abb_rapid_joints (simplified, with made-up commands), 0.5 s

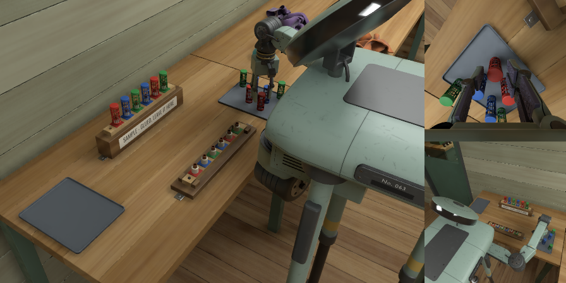R joints 106 100 -78 96 -78 100 -143, 502 -433 69, 0 0 -100, 71 70 0, 42. Torso joints 554. Base. Camera -26 730 882, 41 -65 -63, -84 -54 1
MoveAbsJ [106.5,100.4,-78.4,96.1,-78.1,100.5,-143.0], v10, fine, tool0;
g_MoveTo 42.0;
Set_torso [553.6];
Set_base [0.0,0.0,0.0];

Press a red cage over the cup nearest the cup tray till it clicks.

MoveAbsJ [106.8,100.0,-78.4,96.7,-78.5,99.9,-142.7], v10, fine, tool0;
g_MoveTo 16.0;
